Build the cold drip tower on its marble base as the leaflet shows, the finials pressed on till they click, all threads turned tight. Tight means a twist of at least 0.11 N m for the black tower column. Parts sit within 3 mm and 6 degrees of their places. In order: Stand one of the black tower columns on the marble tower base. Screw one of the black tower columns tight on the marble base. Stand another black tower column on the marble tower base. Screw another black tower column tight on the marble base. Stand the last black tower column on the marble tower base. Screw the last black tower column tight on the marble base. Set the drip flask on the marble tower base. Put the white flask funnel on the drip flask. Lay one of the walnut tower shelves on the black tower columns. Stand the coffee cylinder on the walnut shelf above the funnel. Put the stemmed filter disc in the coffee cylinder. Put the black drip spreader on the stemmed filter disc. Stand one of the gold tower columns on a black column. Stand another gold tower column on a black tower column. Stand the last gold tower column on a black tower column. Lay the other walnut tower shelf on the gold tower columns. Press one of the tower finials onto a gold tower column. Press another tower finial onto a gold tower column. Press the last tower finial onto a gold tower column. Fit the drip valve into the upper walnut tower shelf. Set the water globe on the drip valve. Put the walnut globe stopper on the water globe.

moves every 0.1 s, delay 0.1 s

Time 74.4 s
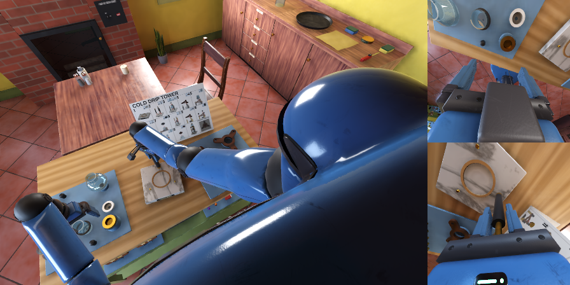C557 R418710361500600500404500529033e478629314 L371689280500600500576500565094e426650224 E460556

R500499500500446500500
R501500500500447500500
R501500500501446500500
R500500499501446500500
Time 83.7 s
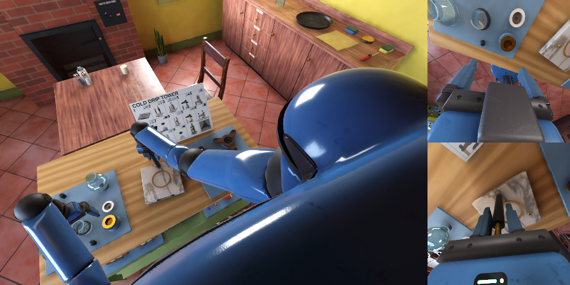C557 R417710361498600500599502510033e479630313 L371689280500600500576500565094e426650224 E460556

R500499501501461501500
R501500500500483500500
hold
hold
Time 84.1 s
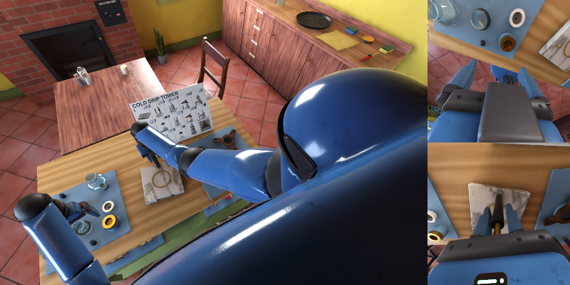C557 R417710361498600499578502562033e478629314 L371689280500600500576500565094e426650224 E460556

R500500499500500500468
hold
hold
hold
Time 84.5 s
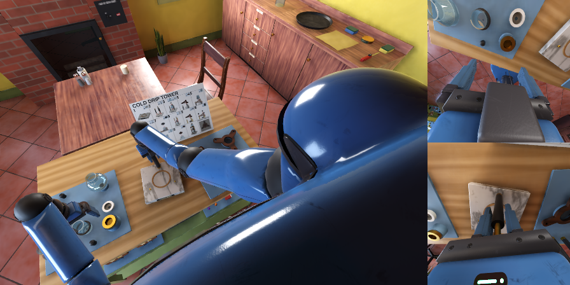C557 R417710361499600499578502563022e478629314 L371689280500600500576500565094e426650224 E460556

R501499500500501500500
R501499500500515501500
R501499500499537501500
R501499500499550500500
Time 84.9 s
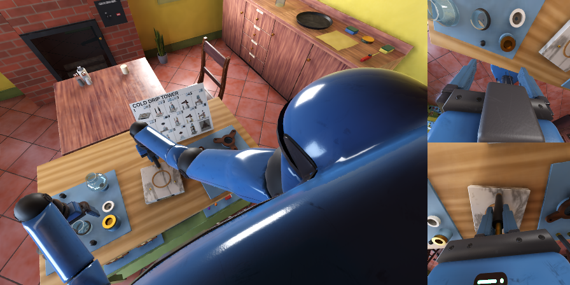C557 R418710361499600499588501548021e478629313 L372689280500600500576500565094e426650224 E460556

R501499500499554500500
R501499500499554500500
R501499500499554500500
R501499500499554500500
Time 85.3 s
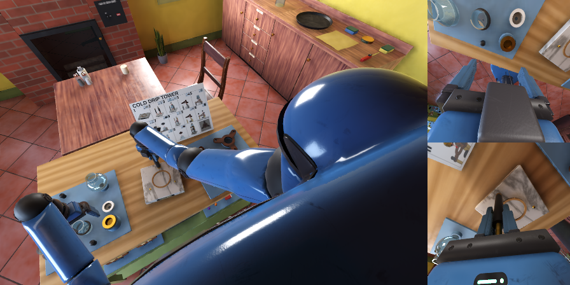C557 R418710361499600499595500468021e478629313 L371689280500600500576500565094e426650224 E460556

R501499500499554500500
R501499500499554500500
R501499500498554499500
R500499500498554499500
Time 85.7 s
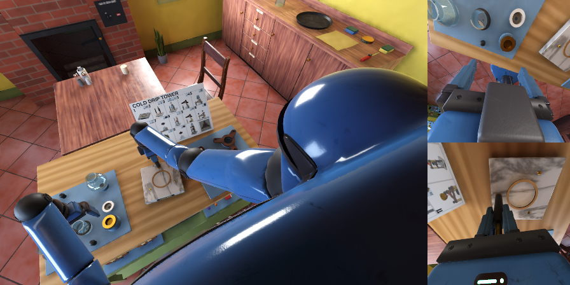C557 R418710361499600499540500408021e479629313 L371689280500600500576500565094e426650224 E460556

R500499500498554499500
R501499500498554499500
R501499500498554500500
R500499501498554500500
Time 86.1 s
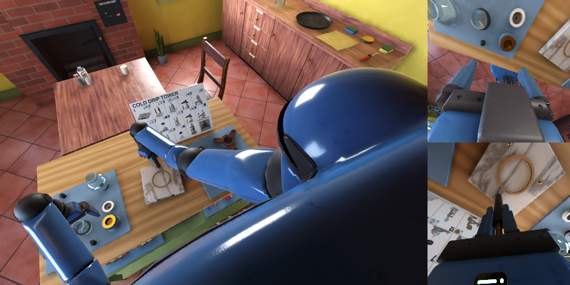C557 R418710361499600500450499413021e478629313 L371689280500600500576500565094e426650224 E460556

R500499501497554500500
R500499501498554500500
R500499501498554500500
R500499501498554501500
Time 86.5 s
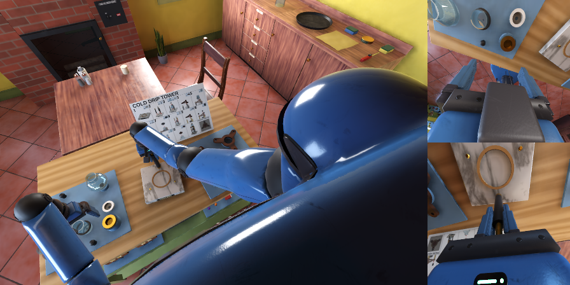C557 R417710361500600499402499479021e478629314 L371689280500600500576500565094e426650224 E460556

R500499501498554501500
R501499501499554500500
R501499501499554500500
R501499501499554500500
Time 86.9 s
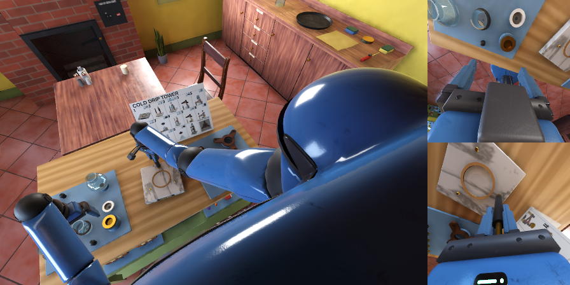C557 R417710361499600498413500550021e478629314 L371689280500600500576500565094e426650224 E460556

R501498501499554500500
R501498501499554500500
R501498501498554499500
R501498501498554499500
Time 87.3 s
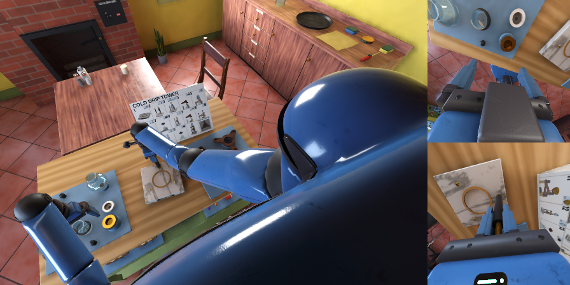C557 R417710361498600499489500599021e479630313 L371689280500600500576500565094e426650224 E460556

R501498501498553499500
R501498500498539500500
R501498500498517500500
R501498500498504500500
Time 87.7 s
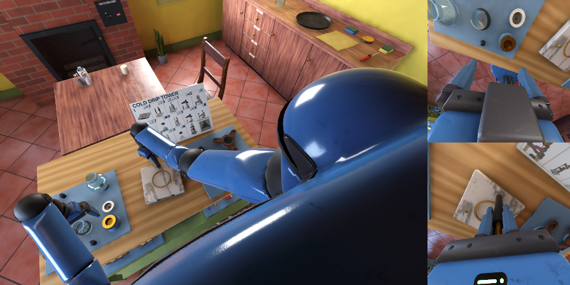C557 R417710361498600500544501590021e479630313 L372689280500600500576500565094e426650224 E460556

hold
R501498500498500500511
hold
hold
hold
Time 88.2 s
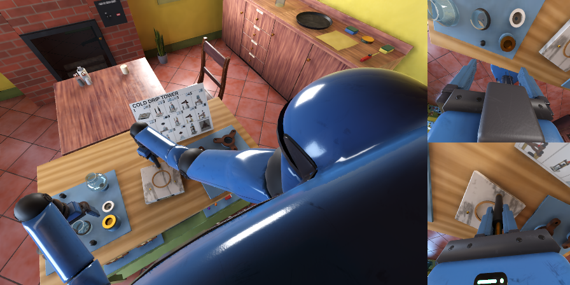C557 R417710361498600500545501589021e479630313 L371689280500600500576500565094e426650224 E460556

hold
R501500500499499500500
hold
R500500499500485500500
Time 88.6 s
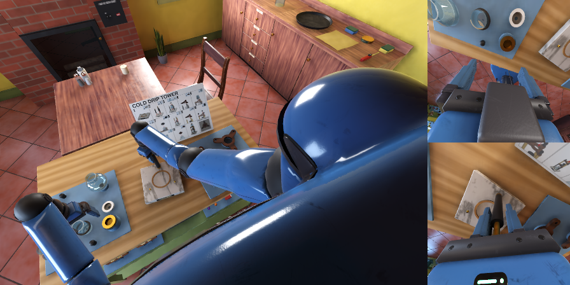C557 R417710361498600499544502590032e478629313 L371689280500600500576500565094e426650224 E460556

R500499499501463500500
R500499500501450500500
R500500500501447500500
R500500500501446500500
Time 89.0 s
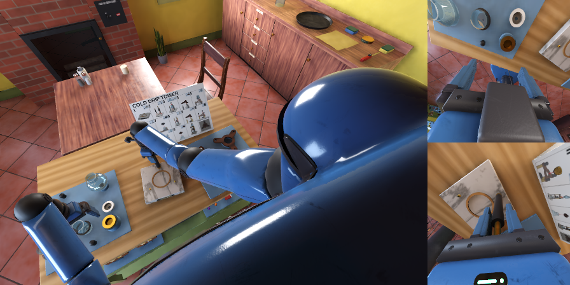C557 R417710361499600499488501599032e478629314 L371689280500600500576500565094e426650224 E460556

R501500500500446500500
R501499500500446500500
R500499500501446500500
R500500500501446500500
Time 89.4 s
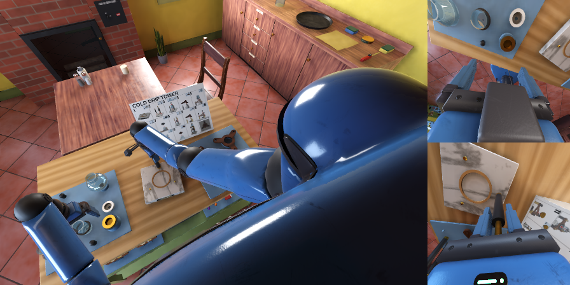C557 R417710361500600500413500549032e478629313 L371689280500600500576500565094e426650224 E460556

R500500500501446500500
R500500500501446500500
R500500500501446500500
R500499500501446500500
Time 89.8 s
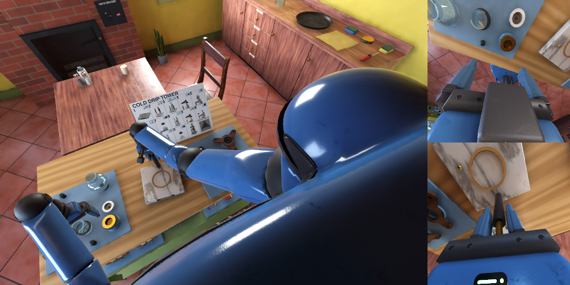C557 R417710361500600501403500478032e478629313 L371689280500600500576500565094e426650224 E460556

R500499500501447500500
R500500500501447500500
R500500500501446500500
R500499500501446500500
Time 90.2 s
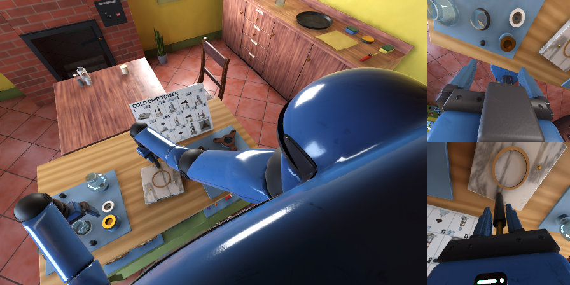C557 R417710361498600501460501408032e479630312 L371689280500600500576500565094e426650224 E460556

R500499500501446500500
R500500500501446500500
R500500500501446500500
R500499499501446500500
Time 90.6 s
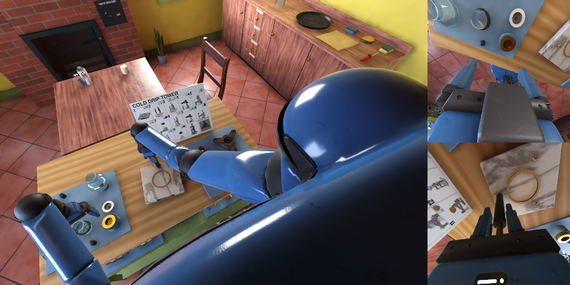C557 R417710361497600501532502405032e479631312 L371689280500600500576500565094e426650224 E460556

R500499499501446500500
R500500500501446500500
R500500500501447500500
R500499500501447500500
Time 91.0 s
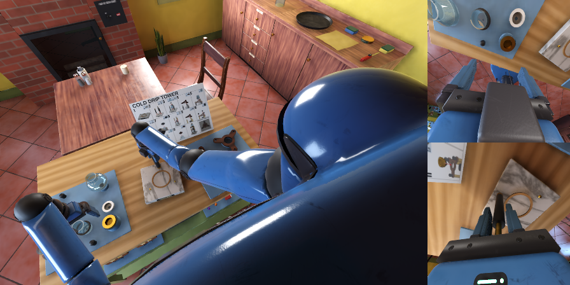C557 R417710361497600500592503460032e479630313 L371689280500600500576500565094e426650224 E460556

R500500500501446500500
R500500499501446500500
R501500499501446500500
R501499500501460500500
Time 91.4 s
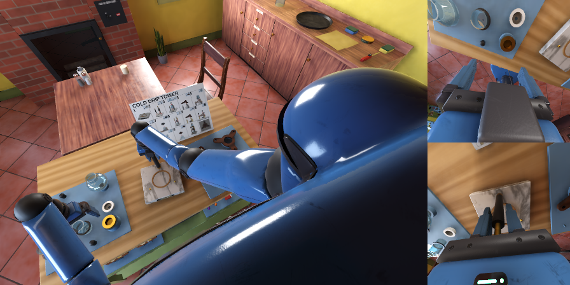C557 R417710361498600499587503550032e479630313 L371689280500600500576500565094e426650224 E460556

R500499500500483500500
hold
hold
R501500500500500500468
hold
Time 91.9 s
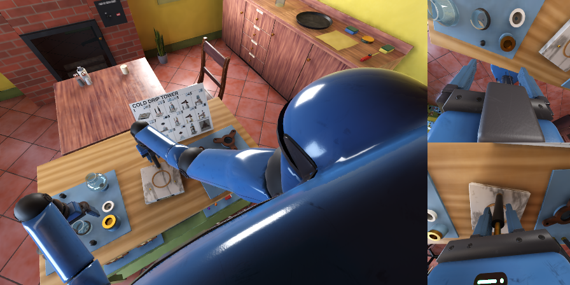C557 R417710361498600498578503563032e478629314 L371689280500600500576500565094e426650224 E460556

hold
hold
hold
hold
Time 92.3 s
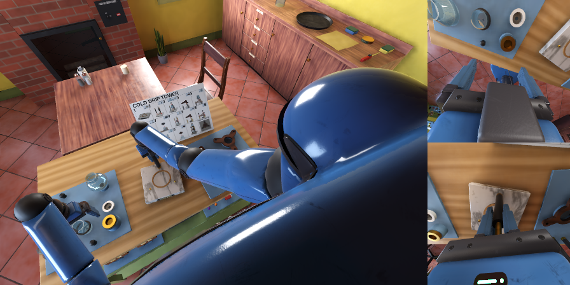C557 R418710361499600499578502563022e479629314 L371689280500600500576500565094e426650224 E460556

hold
R501500500499514501500
R501500500499535501500
R501500500499547501500
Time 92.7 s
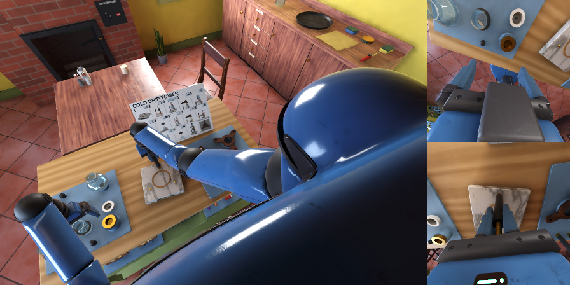C557 R417710361499600500587501549021e478629313 L371689280500600500576500565094e426650224 E460556

R501500500498551501500
R501500500498543501500
R501500500498528501500
R501500500499520501500
